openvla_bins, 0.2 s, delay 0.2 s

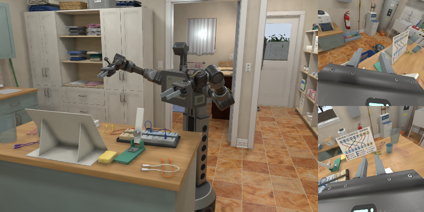R -437 -220 1894, -46 54 -70, -87 -12 48, 22. L 33 -48 1233, -84 44 -31, -44 -22 87, 50. Base. Camera 631, 0 -97 -25

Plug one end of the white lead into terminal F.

128 128 128 128 128 128 52 129 166 138 137 133 110 115 128 128 128
